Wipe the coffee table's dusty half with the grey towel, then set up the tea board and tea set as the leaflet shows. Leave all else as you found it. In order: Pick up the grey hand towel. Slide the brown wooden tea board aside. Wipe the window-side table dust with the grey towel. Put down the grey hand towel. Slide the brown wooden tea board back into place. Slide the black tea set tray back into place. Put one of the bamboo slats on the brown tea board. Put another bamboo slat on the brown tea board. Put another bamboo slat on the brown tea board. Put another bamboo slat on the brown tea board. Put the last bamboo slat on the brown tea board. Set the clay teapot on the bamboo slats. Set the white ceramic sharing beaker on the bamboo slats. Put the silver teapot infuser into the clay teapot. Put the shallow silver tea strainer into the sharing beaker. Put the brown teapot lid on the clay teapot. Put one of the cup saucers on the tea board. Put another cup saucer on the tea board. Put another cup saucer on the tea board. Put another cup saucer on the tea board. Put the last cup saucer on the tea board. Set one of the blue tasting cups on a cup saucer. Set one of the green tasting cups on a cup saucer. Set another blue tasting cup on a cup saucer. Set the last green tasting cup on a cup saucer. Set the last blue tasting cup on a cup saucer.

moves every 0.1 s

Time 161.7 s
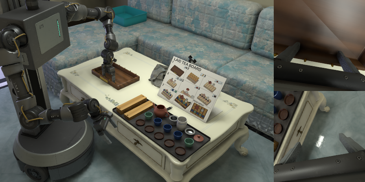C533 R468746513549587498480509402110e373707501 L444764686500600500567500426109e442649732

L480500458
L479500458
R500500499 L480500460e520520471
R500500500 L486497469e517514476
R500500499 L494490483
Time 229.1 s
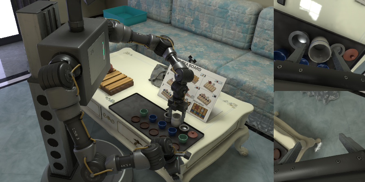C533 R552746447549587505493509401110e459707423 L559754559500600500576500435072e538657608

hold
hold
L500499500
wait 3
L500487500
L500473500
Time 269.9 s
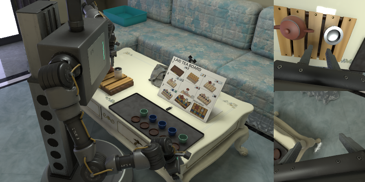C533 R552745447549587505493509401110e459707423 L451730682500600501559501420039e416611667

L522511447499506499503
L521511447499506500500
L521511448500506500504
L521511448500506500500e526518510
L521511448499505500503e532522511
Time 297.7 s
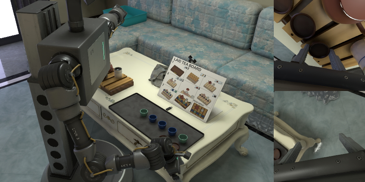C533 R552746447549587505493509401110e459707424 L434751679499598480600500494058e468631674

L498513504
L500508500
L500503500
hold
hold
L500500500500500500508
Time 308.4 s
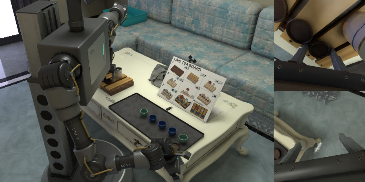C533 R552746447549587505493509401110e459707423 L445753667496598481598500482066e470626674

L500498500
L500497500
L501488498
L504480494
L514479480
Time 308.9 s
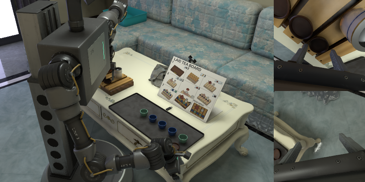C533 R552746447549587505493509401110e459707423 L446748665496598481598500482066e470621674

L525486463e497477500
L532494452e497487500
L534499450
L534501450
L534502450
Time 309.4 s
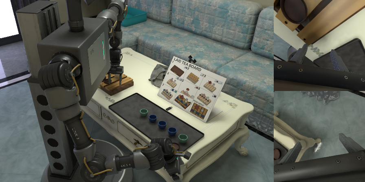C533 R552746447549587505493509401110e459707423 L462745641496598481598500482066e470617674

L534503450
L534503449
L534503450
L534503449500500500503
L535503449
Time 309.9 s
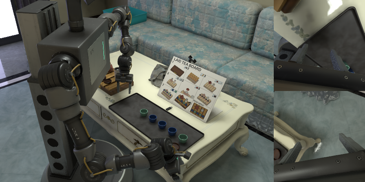C533 R552746447549587505493509401110e459707423 L479747616496598481598500482068e475630673

L535503450
L534503450
L533503450
L534503450
L534503450
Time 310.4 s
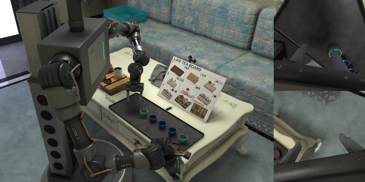C533 R552746447549587505493509401110e459707423 L497748591496598480598500482069e491653663

L534503450e545535460
L534503449e546530455
L534503450e544524453
L533503450
L533503450
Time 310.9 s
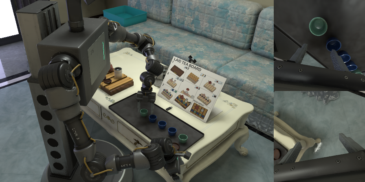C533 R552746447549587505493509401110e459707424 L514750565496598481598500482069e512667641

L533502450
L534502450
L534503450
L534503450
L534502451500500499503
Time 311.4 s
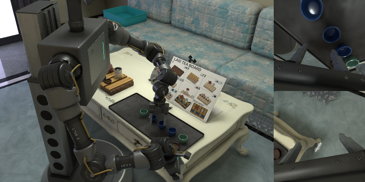C533 R552746447549587505493509401110e459707424 L532752540496598481598501482069e527672615

L534502450
L533502451
L533503451
L531503454
L525502463
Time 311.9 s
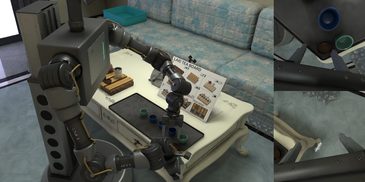C533 R552746447549587505493509401110e459707424 L548753516496598481598500482072e535672588

L518501473
L510500486
hold
hold
hold
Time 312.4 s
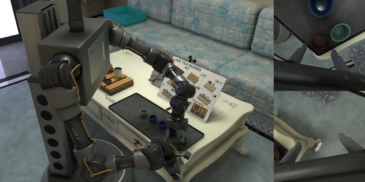C533 R552746447549587505493509401110e459707424 L551753510497598481598500482072e536670579

hold
L500507500
L500515500
L499521500
L499522500
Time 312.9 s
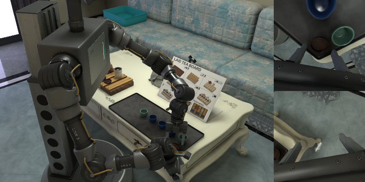C533 R552746447549587505493509401110e459707424 L551759511496598481598500482072e534673578

L500520500
L500516500
L500509501
L500503500500500500483
L500501500
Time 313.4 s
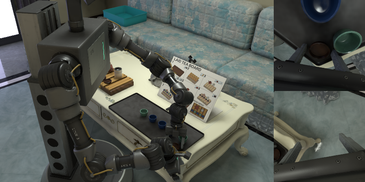C533 R552746447549587505493509401110e459707424 L551765511496598481598500482071e532676577

hold
hold
L500499500
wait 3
L500488500e505492504
L499476502
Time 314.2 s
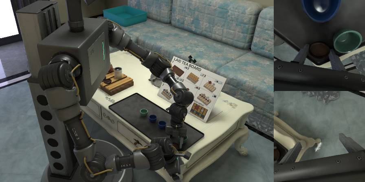C533 R552746447549587505493509401110e459707424 L551764511496598481598500482058e533675577

L493465511
L485464522
L478471535500499500500e506485545
L472483543e501488550
L468493548500499501500e493495552
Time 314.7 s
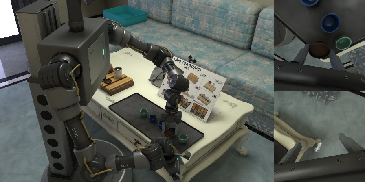C533 R552746447549587505493509401110e459707424 L543749523498598481599499483058e536668595

L467498549500499501500e487501552
L467500549500498501500
L467500549
L468499549500499501500
L468499549500499501500
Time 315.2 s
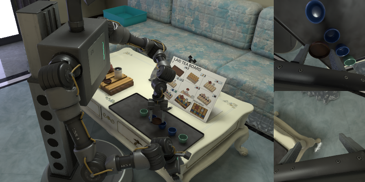C533 R552746447549587505493509401110e459707424 L527748547498598480599499485058e527668620

L468499548
L468499547500499500500
L468500547500499500500
L469499547500499500500
L469499548500499500500
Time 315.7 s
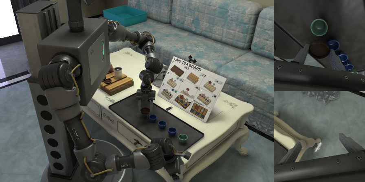C533 R552746447549587505493509401110e459707424 L511748571498598480599500487058e511663645

L468499549500498500500
L468499548
L468499548
L469499548500499500500
L469499548
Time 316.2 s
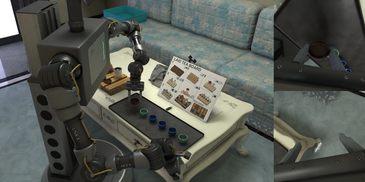C533 R552746447549587505493509401110e459707424 L495747596498598481599500489058e489649665

L468499548500498500500
L468499549
L469499548
L469498547499499500500
L468498548500498500500
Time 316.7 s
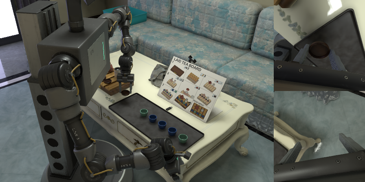C533 R552746447549587505493509401110e459707424 L479747620498598480600500491058e475628673

L469499548500498500500
L469500548
L468501548500499500500
L469503546500498500500
L472506543
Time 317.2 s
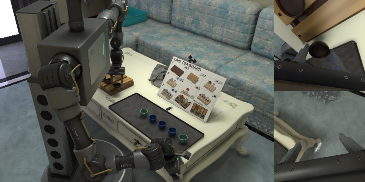C533 R552746447549587505493509401110e459707424 L463747644499598480600500494058e471618674

L479509532
L486512520
L494513509
L498512503
L500508499
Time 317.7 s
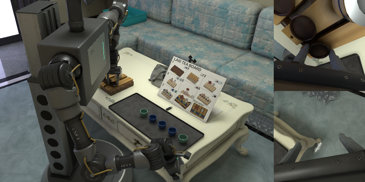C533 R552746447549587505493509401110e459707424 L456752654499598480600500495058e471623674

hold
hold
L500500500
hold
L500500500500500500510
L500499500500500500508
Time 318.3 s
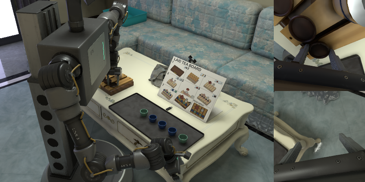C533 R552746447549587505493509401110e459707424 L456753654499598480600500495065e471624674

hold
L500498500
L501493499
L502483498
L509479489500501500500
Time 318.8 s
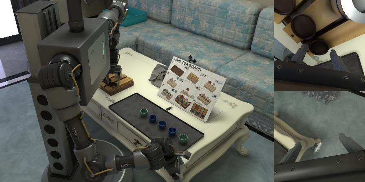C533 R552746447549587505493509401110e459707424 L457749653499598480600500495066e470620674

L520483473500503500500
L530491460500505500500
L535497454500506500500
L536501453500506500500
L535503454500506500500
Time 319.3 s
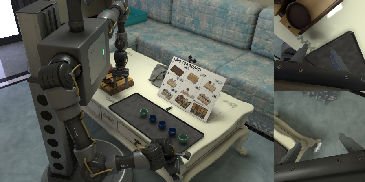C533 R552746447549587505493509401110e459707424 L473746633497598481599500486066e472619674

L535504453500506500500
L535504453500506500500
L536504453500506500500
L535504454500506500500
L536504453500506500500e531543483
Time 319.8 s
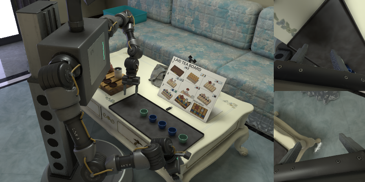C533 R552746447549587505493509401110e459707424 L490748609496598481597500475066e480638671

L535504453500506500500
L536504454500506500500
L535504454500506501500
L536504453500506501500
L535504453500506500500
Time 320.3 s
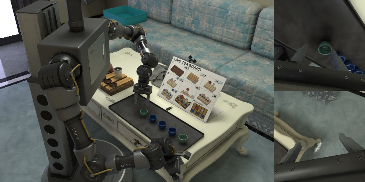C533 R552746447549587505493509401110e459707424 L509750586493598481594500465066e499657657

L534504453500506500500
L534504455500506500500
L530503461501505500500
L523502470501504499500
L514501482
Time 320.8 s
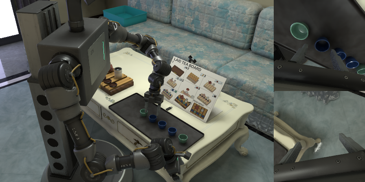C533 R552746447549587505493509401110e459707424 L523752567491598482590500457066e516667637

L506501492
hold
hold
hold
L499509500
L499518500
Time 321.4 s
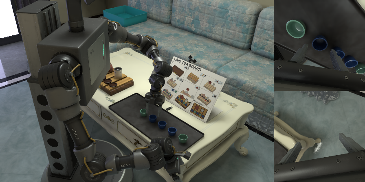C533 R552746447549587505493509401110e459707424 L524753566492598482590500457066e517669635

L499522500
L500519501
L500511500
L500504500500500500481
L500501500
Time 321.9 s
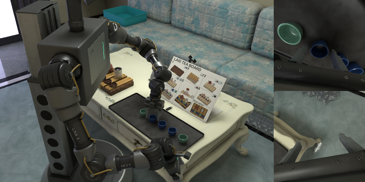C533 R552746447549587505493509401110e459707424 L524760566492598482590500457066e515672634

hold
L500500500
Le503497500
hold
L500499500
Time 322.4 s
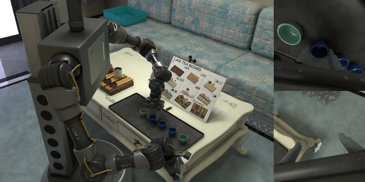C533 R552746447549587505493509401110e459707424 L524761566492598483590500457049e515672634

hold
hold
hold
L499488501
L497474503
L492461510
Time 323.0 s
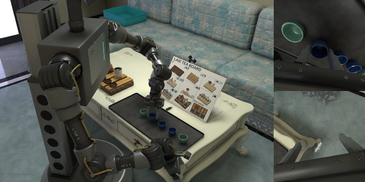C533 R552746447549587505493509401110e459707424 L523756566492598482590500457049e516669635

L484458520
L474468532
L466483541
L462493546
L462497546
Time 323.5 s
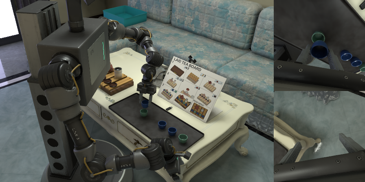C533 R552746447549587505493509401110e459707424 L510743582492598482590500457049e506658652

L461498546
L461499546
L462498546
L462498547
L462498546
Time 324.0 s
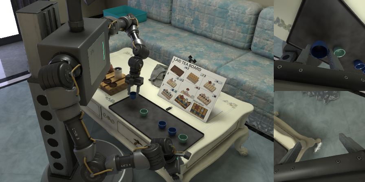C533 R552746447549587505493509401110e459707424 L491742605492598483590500457049e484641669

L461499547
L462499547
L463498547
L462498547
L462498546
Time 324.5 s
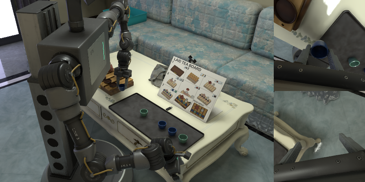C533 R552746447549587505493509401110e459707424 L472741629491598483590500457049e472619674

L462498546e487475501
L462498546
L462499546
L461499547
L462498546
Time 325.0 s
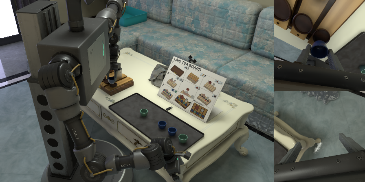C533 R552746447549587505493509401110e459707423 L454741650492598482590500457049e468611674

L462498546
L462498546
L463499545
L463499545
L462499547
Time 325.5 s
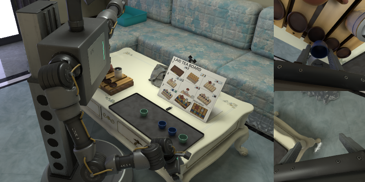C533 R552746447549587505493509401110e459707423 L433740675492598482590500457049e468617675

L462499547
L462500546e490551499
L463503544e474552498
L462505544e456549497
L466509536
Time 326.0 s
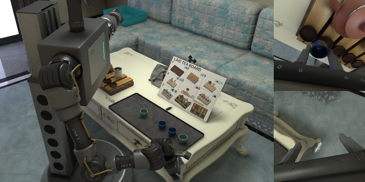C533 R552746447549587505493509401110e459707424 L416740698491598482590500457049e460639674

L477512522
R500500500 L491510510
hold
hold
R500500499 L502500501
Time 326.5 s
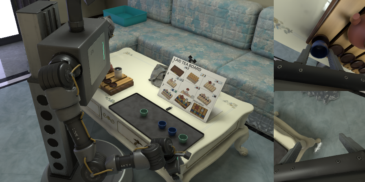C533 R552746447549587505493509401110e459707424 L410744703492598482590500457049e448647673

hold
L501502501
L501505501
L501508501
L501510500
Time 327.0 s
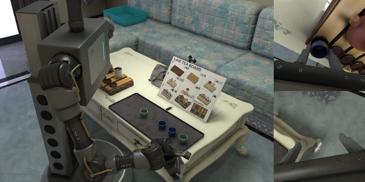C533 R552746447549587505493509401110e459707424 L410746704492598482590500457049e447648672

L500508500
L500504500
hold
hold
L500500500500500500511
L500499500
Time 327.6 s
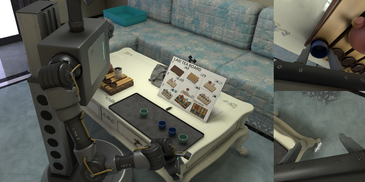C533 R552746447549587505493509401110e459707424 L410748704492598482590500457049e446650672

hold
L500496500
L500488500
L501477499
L504467495
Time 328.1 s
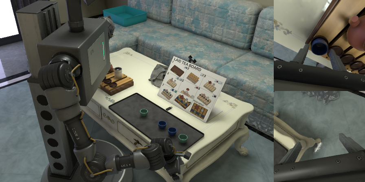C533 R552746447549587505493509401110e459707424 L410743704492598482590500457060e449646673

L510465488
L520483477500501500500
L528506465
L534517457499501500500
R500500501 L535514455
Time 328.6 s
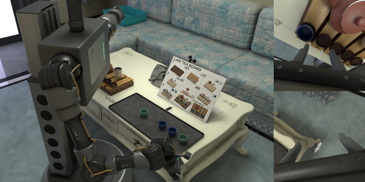C533 R552746447549587505493509401110e459707424 L421738691492598483590500456060e466630675

L536509453499502501500
L536506453499502501500
R499500499 L538505454499502500500
L538505454499502500503
L537505455
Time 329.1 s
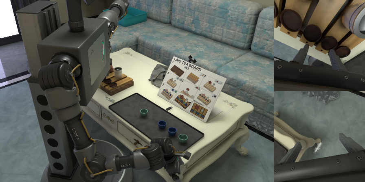C533 R552746447549587505493509401110e459707424 L439742668491598483589500454060e472617674

L536505455
L536505456500501500500
L537505454500502500500
L537505454
L537505454500501500500
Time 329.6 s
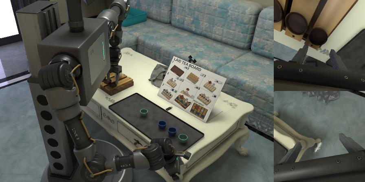C533 R552746447549587505493509401110e459707424 L458744645491598483587500451063e474616674

L536505456500501500500
L536505456499502500500
L536505454
L536505455500501500500
L536505455500501500500
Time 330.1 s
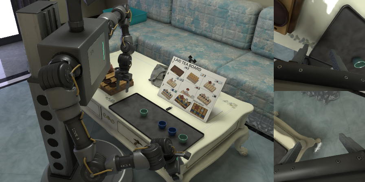C533 R552746447549587505493509401110e459707424 L476747623490598483586500449063e475629673

L536505455
L536505455500502501500
L536505455500502501503
L536505455
L536505455501501500500
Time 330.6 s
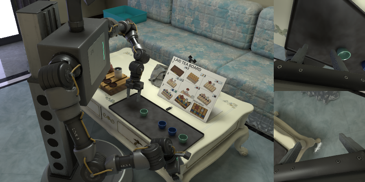C533 R552746447549587505493509401110e459707424 L495750600489598482585500448066e485654665

L535505457501502500500
L533505459
L526504467
L519502475e522513477
L510501487e513504488
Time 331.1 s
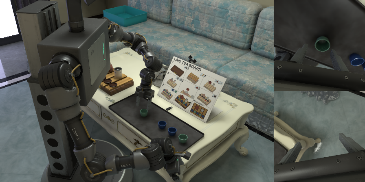C533 R552746447549587505493509401110e459707424 L510752582489598483584500446066e500669649

R500500501
hold
hold
R500499499
hold
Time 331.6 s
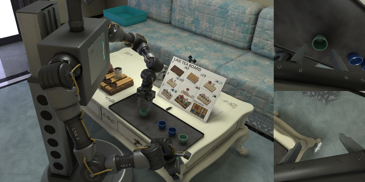C533 R552746447549587505493509401110e459707424 L510752581489598483584500446066e501669648

L500500500500501500500
hold
hold
L500509500
L500518501
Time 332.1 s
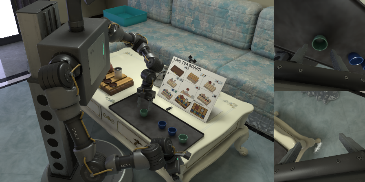C533 R552745447549587505493509401110e459707424 L511753581489598484584500445066e501670648

L499522501
L499519500
L499511499
L500504500500500499480
hold
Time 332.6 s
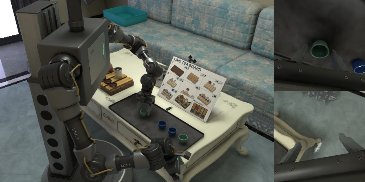C533 R552745447549587505493509401110e459707424 L510760581489598484584500445061e499673647

hold
L500500500
hold
hold
L497490504
L492481509500499500500
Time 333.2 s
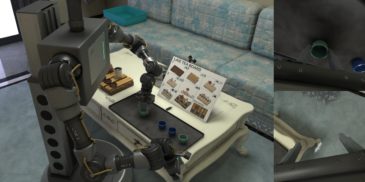C533 R552746447549587505493509401110e459707424 L510758582489598484584500445048e499673648

R500500500 L483477521500498500500
L474480533500497500500
L467484542500496500500
L465487544500495501500
L464489544500495501500
